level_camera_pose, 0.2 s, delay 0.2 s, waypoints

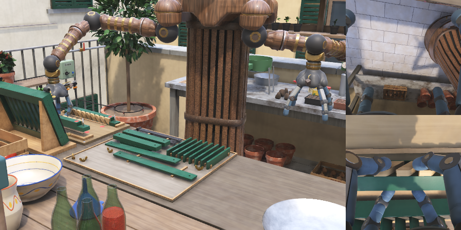R -609 638 1938, 3 100 -2, 16 -2 -99, 62, tips 0 -42 177, 37 -2 178, -2 40 178, -39 2 178. L 590 483 1584, 0 100 0, -95 0 -31, 195, tips 0 110 179, 110 0 179, 0 -110 179, -110 0 179. Base. Camera 728, 0 31 95, 100 -1 0
R348659734503600498516498401062t500500500i500500500m500500500r500500500 L648621646500600500405500469195t500500500i500500500m500500500r500500500 B500500500

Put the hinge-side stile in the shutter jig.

R347661735502600499516499401047t499507497i493510497m509489496r512489495 L648621646500600500405500470195
